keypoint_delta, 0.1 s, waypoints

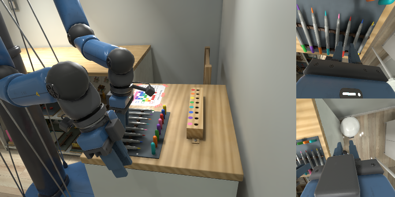R -89 360 351, 33 94 -7, -22 0 -97, 24. L -120 412 589, -12 99 2, -22 0 -97, 22. Base. Camera 1273, -4 48 88, 100 9 0

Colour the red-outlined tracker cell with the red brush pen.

R500500501499501499500501499 L500513501501501499500501500 B501500500
